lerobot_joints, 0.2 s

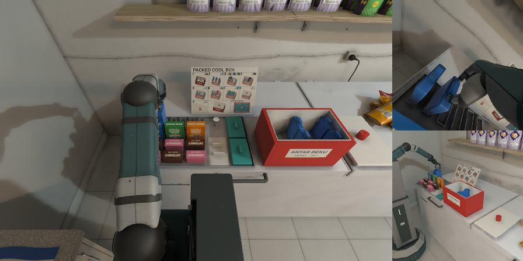R joints 85 57 69 16 6, 146 -725 164, 7 0 -100, 1 -100 0, 20, tips 15 23 124, 15 72 125, 7 43 72. Torso joints 755. Base. Head -90 48. Camera -60 94 865, 0 -67 -74, -100 0 0
{"j1.pos": 84.7, "j2.pos": 57.3, "j3.pos": 68.9, "j4.pos": 16.5, "j5.pos": 6.2, "grip.pos": 21, "thumb_x.pos": 15.3, "thumb_y.pos": 22.5, "thumb_z.pos": 124.2, "index_x.pos": 15.0, "index_y.pos": 72.0, "index_z.pos": 125.3, "middle_x.pos": 6.7, "middle_y.pos": 43.5, "middle_z.pos": 71.7, "t1.pos": 755.0, "forward.pos": 0.0, "left.pos": 0.0, "turn_left.pos": 0.0, "pan.pos": -90.0, "tilt.pos": 48.1}

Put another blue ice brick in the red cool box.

{"j1.pos": 84.7, "j2.pos": 56.6, "j3.pos": 69.0, "j4.pos": 17.3, "j5.pos": 6.1, "grip.pos": 5, "thumb_x.pos": 17.3, "thumb_y.pos": 45.5, "thumb_z.pos": 118.2, "index_x.pos": 18.0, "index_y.pos": 48.0, "index_z.pos": 118.3, "middle_x.pos": 6.7, "middle_y.pos": 43.5, "middle_z.pos": 68.7, "t1.pos": 755.0, "forward.pos": 0.0, "left.pos": 0.0, "turn_left.pos": 0.0, "pan.pos": -89.9, "tilt.pos": 48.1}
